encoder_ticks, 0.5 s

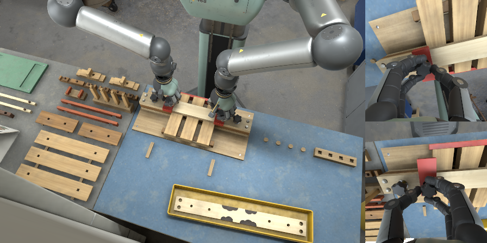R joints 97 31 -113 128 -71 -7 95, 370 -126 99, -1 0 -100, 0 100 0, 27, tips 0 -17 143, 23 7 143, 0 27 148, -23 1 140. L joints 109 18 -127 127 -55 -3 -96, 369 90 99, 0 0 -100, -32 -95 0, 27, tips 0 18 144, 23 -8 143, 0 -27 147, -23 -8 143. Torso joints 838. Base. Camera 898 126 1064, -42 -15 -90, -29 96 -3
3148,2400,761,3507,1244,1969,3130,27,0,-17,143,23,7,143,0,27,148,-23,1,140,3285,2256,606,3497,1419,2011,952,27,0,18,144,23,-8,143,0,-27,147,-23,-8,143,838,0,0,2048

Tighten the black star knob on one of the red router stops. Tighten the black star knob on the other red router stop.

3147,2390,762,3504,1243,1970,3125,12,0,-6,139,23,6,143,0,13,145,-23,1,139,3288,2267,600,3499,1422,2011,957,12,0,9,141,23,-8,143,0,-15,144,-23,-7,143,839,0,0,2048
